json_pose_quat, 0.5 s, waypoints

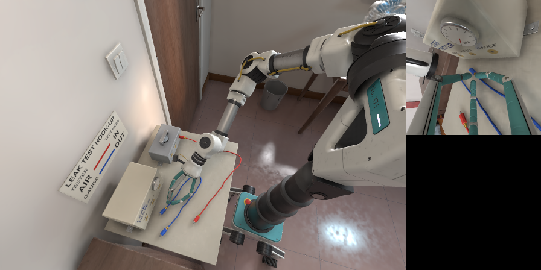R 457 190 36, 29 78 -56, -20 -52 -83, 11, tips 0 -12 199, 10 6 198, -10 6 199. Camera 272 318 828, 19 -51 -84, -93 -36 1
{"arm": {"position": [0.457, 0.190, 0.036], "rotation": [0.462, -0.869, 0.157, -0.082], "gripper": 0.011, "thumb": [0.000, -0.012, 0.199], "index": [0.010, 0.006, 0.198], "middle": [-0.010, 0.006, 0.199]}}

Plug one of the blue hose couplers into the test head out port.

{"arm": {"position": [0.467, 0.214, 0.015], "rotation": [0.461, -0.869, 0.157, -0.082], "gripper": 0.013, "thumb": [0.000, -0.013, 0.200], "index": [0.011, 0.006, 0.199], "middle": [-0.011, 0.007, 0.200]}}
